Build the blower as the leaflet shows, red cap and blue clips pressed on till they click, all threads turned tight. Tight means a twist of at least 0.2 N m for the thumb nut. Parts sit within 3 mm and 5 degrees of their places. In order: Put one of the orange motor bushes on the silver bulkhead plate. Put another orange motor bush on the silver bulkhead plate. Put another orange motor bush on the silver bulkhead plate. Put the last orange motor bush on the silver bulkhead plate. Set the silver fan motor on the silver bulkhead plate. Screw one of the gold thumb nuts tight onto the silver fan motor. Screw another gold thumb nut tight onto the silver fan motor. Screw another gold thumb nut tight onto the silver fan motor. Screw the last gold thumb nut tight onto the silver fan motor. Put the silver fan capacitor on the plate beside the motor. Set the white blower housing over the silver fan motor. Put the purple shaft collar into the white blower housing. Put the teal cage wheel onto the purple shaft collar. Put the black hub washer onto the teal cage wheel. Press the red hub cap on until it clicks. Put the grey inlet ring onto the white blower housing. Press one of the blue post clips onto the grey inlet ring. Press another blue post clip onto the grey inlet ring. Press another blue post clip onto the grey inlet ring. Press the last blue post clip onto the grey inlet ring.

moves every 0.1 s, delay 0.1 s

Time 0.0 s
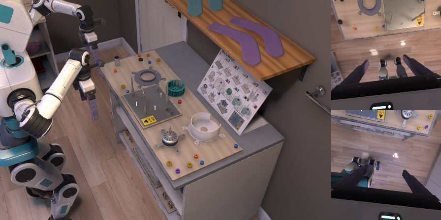C543 R418752520500600500549500413128e391704453 L406757617500600500549500413128e344701659

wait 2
R500500499
R501501498501501500500
R502501497501502500500e497503496
R502501495502503500500e495503495
R502501494502504500500e495505493
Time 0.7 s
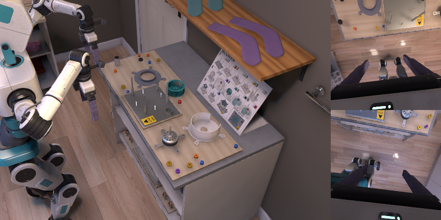C543 R419752519500600501547501412128e390706451 L406757617500600500549500413128e344701659

R502503493503504501500e495507493
R503504493503504501500e494509492
R503504493504505501500e494510491
R503505492504505501500e494512490
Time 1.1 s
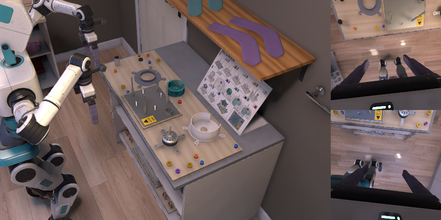C543 R420753516499600506541506409128e388710448 L406757617500600500549500413128e344701659

R503506492505505501500e494514490
R503507493505505502500e495515491
R503508495505505502500e496515492
R503510496506505503500e497518492
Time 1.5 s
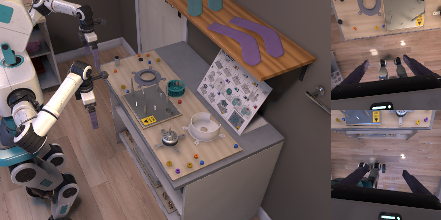C543 R421756513497599514534514407128e385717443 L406757617500600500549500413128e344701659

R503511498506504503500e499521492
R503511500506503503500e500519494
R502512503506502503500e502521495
R502512505506501503500e505522497
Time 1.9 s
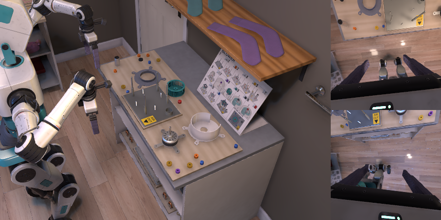C543 R422761513494597524528525407128e386726440 L406757617500600500549500413128e344701659

R501513508506500503500e507522499
R501513511505499503500e509519501
R501512513504498503500e513519503
R500511515504498503500e514518504
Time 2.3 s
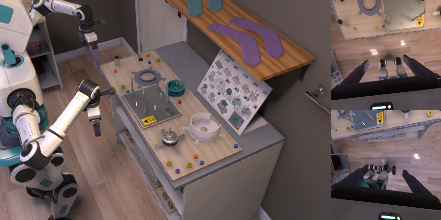C543 R423766517489594533527534410128e389735441 L406757617500600500549500413128e344701659

R500510518504497503500e515515506
R500509519503496502500e517512509
R500508519501495501500e518510510
R499507519500494501500e518506511 Le500499499
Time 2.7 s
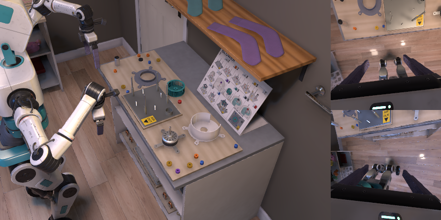C543 R423771524483592536530540413128e397741444 L406757617500600500549500413128e344701659

R499507519499494500500e517503513
R499505520499494499500e519499515
R499505518497494499500e517494513 Le500498500
R499505514496495498500e514492513
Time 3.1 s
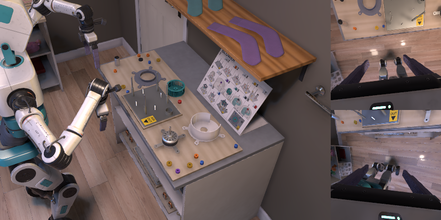C543 R423773533480592533538538416128e404740450 L406757617500600500549500413128e344700659

R500503512496495497500e513490513
R501503510495496497500e511487512
R502502508495497496500e509485511
R503501506494497496500e508485510
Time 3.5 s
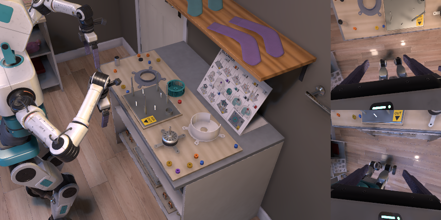C543 R423775538482595525545530416128e410735455 L406757617500600500549500413128e344701658

R503501503494497496500e506482510
R504501501494498496500
R505500499494499495500e503484508
R506500498494500495500e501482507
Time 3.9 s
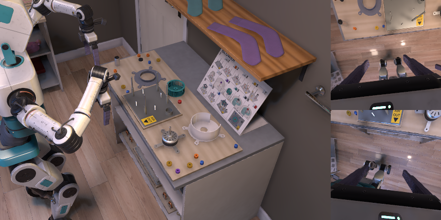C543 R424775539488598515550519415128e412728459 L406757617500600500549500413128e344701658

R506498497494500496500e500482506
R505499496495500496500e499484505
R505499495495501496500e498486503
R505498495496501496500e498488504
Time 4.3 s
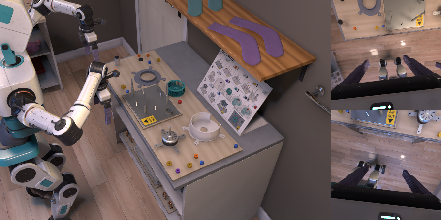C543 R427775537494600507550509414128e412721462 L406757617500600500549500413128e344700658

R505498496496501497500e498490503
R505498496497501498500e498491502
R504498497498501498500e498493501
R502499497e498495501
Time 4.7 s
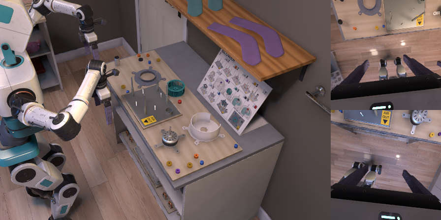C543 R429774536498600502549502413128e411718463 L406757617500600500549500413128e344701658

R501500498499500499500
hold
hold
hold
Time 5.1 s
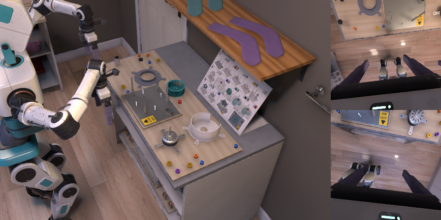C543 R429774535500600500549500413128e410716463 L406757617500600500549500413128e344701658

B500500496
B501500486
B501500473
R500500499 L501500499 B502500461
B502500450
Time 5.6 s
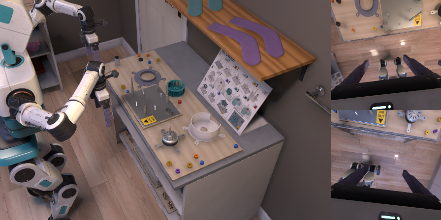C543 R428774528500600500544500410128e404716456 L410757612500600500544500410128e352701656

R500500499 L500500499 B502500441
L500500499 B503500434
B503500428
B503500425
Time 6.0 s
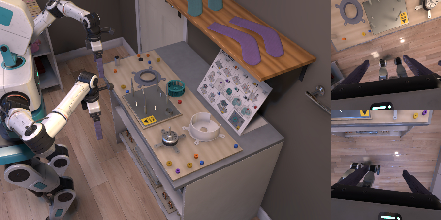C543 R422774508500600500527500404128e383717441 L419757594500600500527500404128e372701647

B503499425
B503499426
B503500430
B503500436
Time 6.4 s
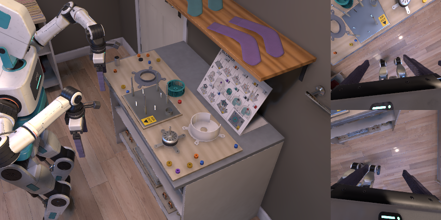C543 R410774485500600501504501400128e356717428 L426757569500600500504500400128e392701632

B502500444
B502500454
B502500465
B501500477
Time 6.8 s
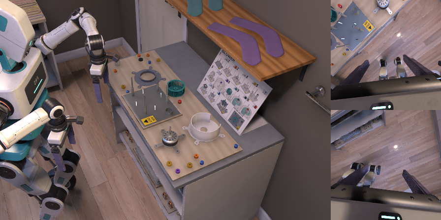C543 R398774471500600501488501401128e338717424 L428757551500600500488500401128e403701620

R501500501 B500500489
L500500502 B505500498
B517500501
B531500500
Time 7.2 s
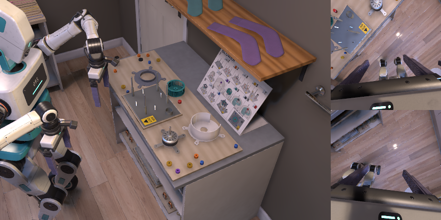C543 R397773469501600500485500401128e339716423 L429757548500600500485500401128e407701619

B543500499
B553500499
B559500500
B561500500
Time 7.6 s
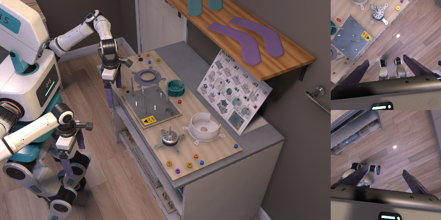C543 R413774466500600500485500401128e354716421 L446757546500600500485500401128e422701616

B559500500
B555500500
B547500500
B536500499
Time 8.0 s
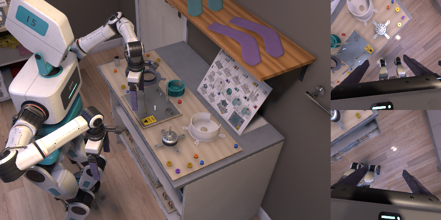C543 R439774462500600500485500401128e380716417 L472757542500600500485500401128e448701612

B523500499
B510500500
hold
hold
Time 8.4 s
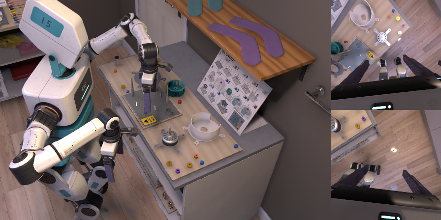C543 R451774460500600500485500401128e391716415 L483758540500600500485500401128e460701610

hold
hold
hold
hold
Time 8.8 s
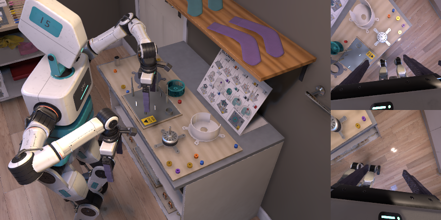C543 R450774460500600500485500401128e390716415 L482757540500600500485500401128e459701611

hold
B502500506
B506500517
B511500530
R502500501 L501501501 B515501542
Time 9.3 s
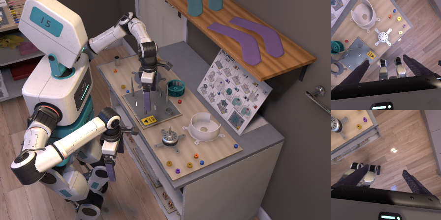C543 R454774463500600500488500401128e399716416 L484757543500600500488500401128e458701614

B519501553
B522501562
L501500501 B525501569
B526502573
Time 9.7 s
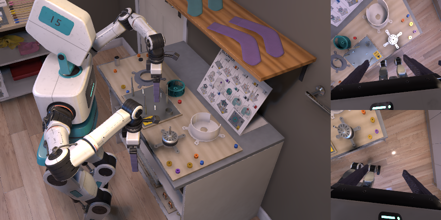C543 R477774477500600500505500400128e432716423 L492757562500600500505500400128e454701629

R501500501 L500500501 B527502575
R500500501 B526502574
B525502571
B524502566
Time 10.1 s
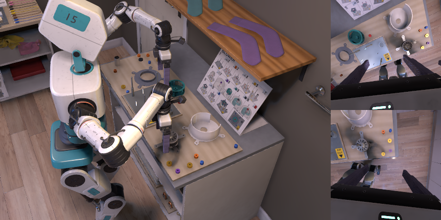C543 R502774503500600500527500404128e471716439 L498757588500600500528500404128e446701645

B521501559
B518501550
B514500539
R499500499 B509500526
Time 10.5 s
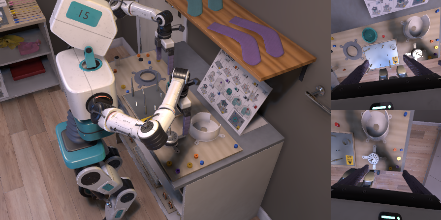C543 R517774525500600500543500410128e495716455 L498757609500600500544500410128e438701654

L500500499 B504500513
R499499498 L500499498
hold
hold
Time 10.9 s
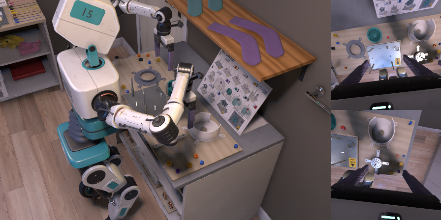C543 R519774529500600500547500412128e498716457 L498757612500600500547500412128e437701655

hold
R501500500500500500460 L499501502
R503498498500500500460 L496505508500499500500
R506500495500500500460 L492510516500498500500
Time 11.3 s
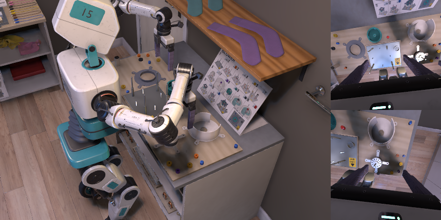C543 R519774529500600500547500412128e498716457 L497757613500600500547500412128e436701657

R510514493 L486515527500497500500
R514531490 L482519535500496500500
R516540489499500500460 L480522540500496500500
R517542489500500499460 L479524542500496501500e470512529
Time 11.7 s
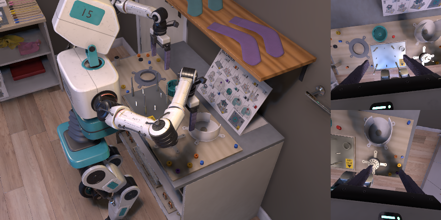C543 R523780526500600500547501412090e498720456 L492763623500600500550500414128e430704665

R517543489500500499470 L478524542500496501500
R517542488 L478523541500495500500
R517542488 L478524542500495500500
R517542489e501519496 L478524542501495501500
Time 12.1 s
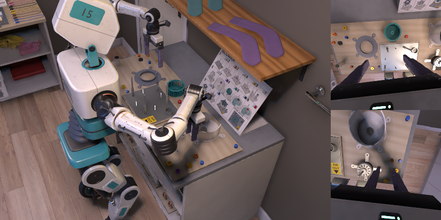C543 R532801520500600500547500412041e499729453 L481775644501600499557499418128e412713680

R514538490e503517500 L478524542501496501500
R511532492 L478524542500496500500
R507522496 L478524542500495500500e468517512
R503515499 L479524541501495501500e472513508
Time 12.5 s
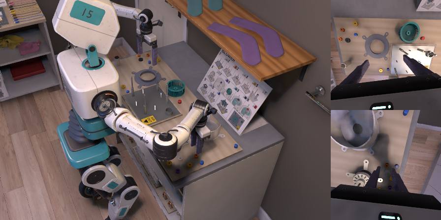C543 R537817516500600500547500412041e500734453 L471786662500600499562499422128e398721687

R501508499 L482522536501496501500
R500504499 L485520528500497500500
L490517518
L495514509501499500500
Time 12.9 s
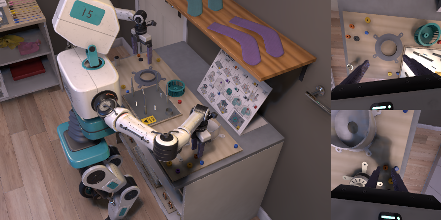C543 R538820516500600500547500412041e500735453 L464795675500600499566499425128e390726689

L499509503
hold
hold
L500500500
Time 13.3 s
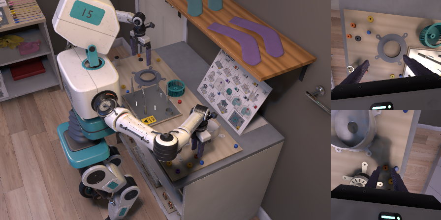C543 R538820516500600500547500412041e500735453 L463799678500600500567500426128e389728689

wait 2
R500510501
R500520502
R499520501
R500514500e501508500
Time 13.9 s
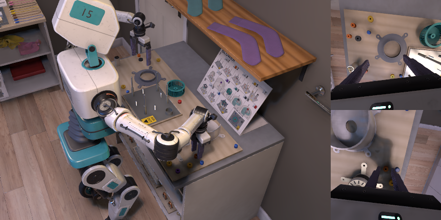C543 R537825517500600500547500412041e501736455 L463799678500600500567500426128e389728689

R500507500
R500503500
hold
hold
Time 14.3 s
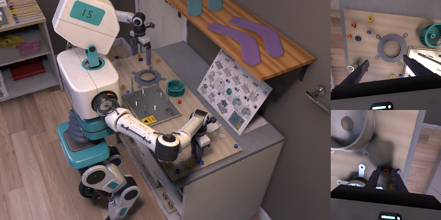C543 R537828517500600500547500412041e501738455 L463799678500600500567500426128e389728689

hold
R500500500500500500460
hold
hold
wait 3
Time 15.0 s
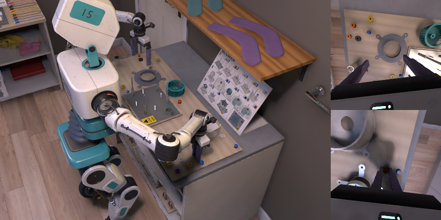C543 R537828517500600500547500412019e501738455 L463799678500600500567500426128e389728689

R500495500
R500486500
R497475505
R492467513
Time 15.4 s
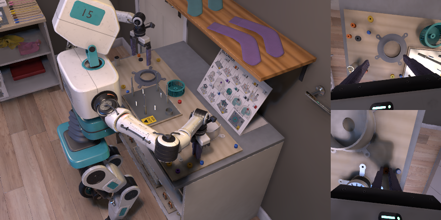C543 R537824517500600500547500412019e500737454 L463799678500600500567500426128e389728689

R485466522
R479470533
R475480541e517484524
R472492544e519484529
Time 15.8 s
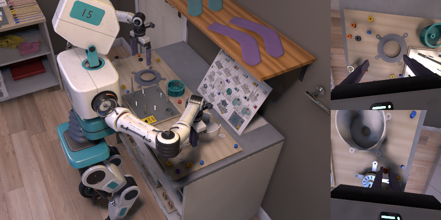C543 R530810528501600500547499411019e505731460 L463799678500600500567500426128e389728689

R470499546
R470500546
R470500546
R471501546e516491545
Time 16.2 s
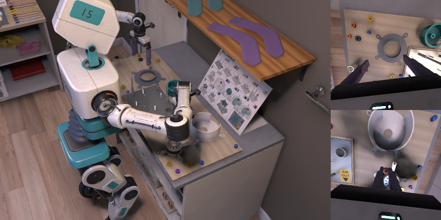C543 R517809548501600499547499412019e514727478 L463799678500600500567500426128e389728689

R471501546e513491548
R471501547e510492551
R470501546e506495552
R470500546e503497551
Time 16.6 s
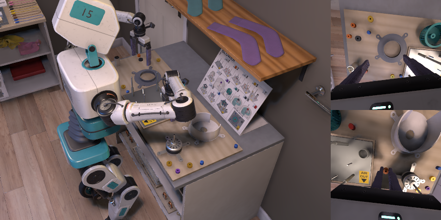C543 R504810569500600499547499412019e518723501 L463799678500600500567500426128e389728689

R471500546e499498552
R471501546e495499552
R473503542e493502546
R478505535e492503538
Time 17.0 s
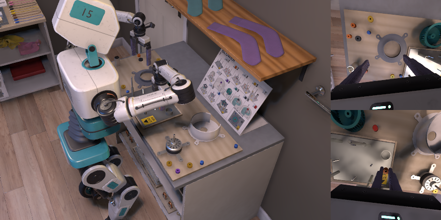C543 R491810588500600499547499411019e516723524 L463799678500600500567500426128e389728689

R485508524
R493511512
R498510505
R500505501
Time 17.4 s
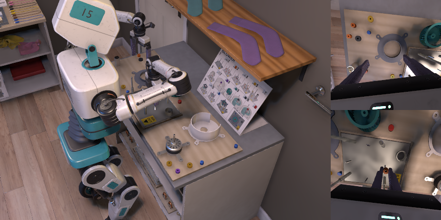C543 R486814597500600500547500411019e514725532 L463799678500600500567500426128e389728689

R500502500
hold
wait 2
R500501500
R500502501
